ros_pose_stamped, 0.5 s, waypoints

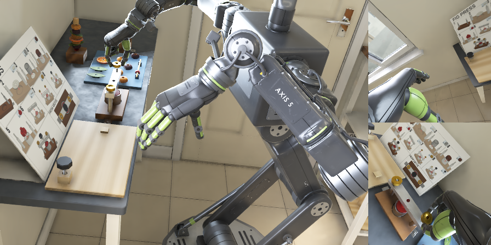R 419 -326 136, -1 -1 -100, 99 12 -1, 15, tips 15 26 124, 15 65 125, 7 45 63, -10 43 56, -22 41 51. L 406 358 325, 0 0 -100, -100 0 0, 96, tips 15 12 123, 21 -106 124, 4 -106 125, -13 -107 122, -28 -104 102. Base. Camera 613 987 806, -28 -78 -56, -96 26 13
right_pose: {position: {x: 0.4192, y: -0.3260, z: 0.1358}, orientation: {x: -0.664, y: -0.747, z: 0.006, w: 0.002}}
right_gripper: {position: 0.0146}
right_thumb: {thumb_x: 0.0152, thumb_y: 0.0256, thumb_z: 0.1241}
right_index: {index_x: 0.0152, index_y: 0.0650, index_z: 0.1253}
right_middle: {middle_x: 0.0068, middle_y: 0.0454, middle_z: 0.0626}
right_ring: {ring_x: -0.0103, ring_y: 0.0431, ring_z: 0.0558}
right_little: {little_x: -0.0218, little_y: 0.0415, little_z: 0.0513}
left_pose: {position: {x: 0.4064, y: 0.3576, z: 0.3252}, orientation: {x: 0.707, y: -0.707, z: 0.003, w: 0.001}}
left_gripper: {position: 0.0960}
left_thumb: {thumb_x: 0.0151, thumb_y: 0.0120, thumb_z: 0.1231}
left_index: {index_x: 0.0211, index_y: -0.1057, index_z: 0.1242}
left_middle: {middle_x: 0.0040, middle_y: -0.1062, middle_z: 0.1253}
left_ring: {ring_x: -0.0125, ring_y: -0.1069, ring_z: 0.1215}
left_little: {little_x: -0.0281, little_y: -0.1044, little_z: 0.1022}
base: {forward: 0.0000, left: 0.0000, turn_left: 0.000}

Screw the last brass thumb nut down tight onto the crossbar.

right_pose: {position: {x: 0.4193, y: -0.3256, z: 0.1286}, orientation: {x: -0.664, y: -0.748, z: 0.006, w: 0.002}}
right_gripper: {position: 0.0003}
right_thumb: {thumb_x: 0.0162, thumb_y: 0.0372, thumb_z: 0.1218}
right_index: {index_x: 0.0167, index_y: 0.0534, index_z: 0.1220}
right_middle: {middle_x: 0.0068, middle_y: 0.0447, middle_z: 0.0632}
right_ring: {ring_x: -0.0106, ring_y: 0.0434, ring_z: 0.0555}
right_little: {little_x: -0.0211, little_y: 0.0407, little_z: 0.0520}
left_pose: {position: {x: 0.4064, y: 0.3575, z: 0.3253}, orientation: {x: 0.708, y: -0.707, z: -0.001, w: 0.000}}
base: {forward: -0.0003, left: 0.0001, turn_left: 0.000}
